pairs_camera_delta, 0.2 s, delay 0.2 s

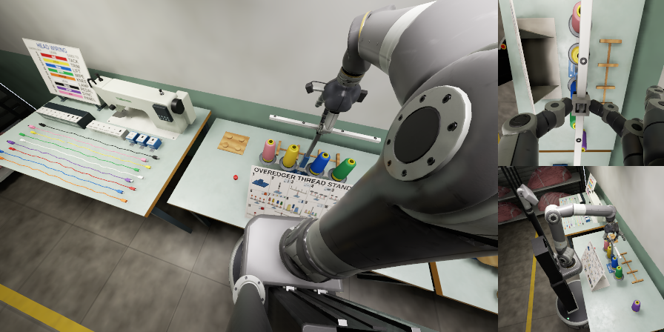R 270 -149 603, 2 48 88, 30 -84 45, 21, tips 0 -24 175, 30 106 172, 0 21 177, -30 96 176. Base. Camera 1568, 0 -51 -86

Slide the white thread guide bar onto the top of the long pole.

position x=+0 y=+2 z=+2 grip=-15 thumb thumb_x=+0 thumb_y=+12 thumb_z=-4 index index_x=+0 index_y=+1 index_z=-1 middle middle_x=+0 middle_y=-18 middle_z=-7 ring ring_x=+0 ring_y=+0 ring_z=+0 | base forward=+0 left=+0 turn_left=+0.0
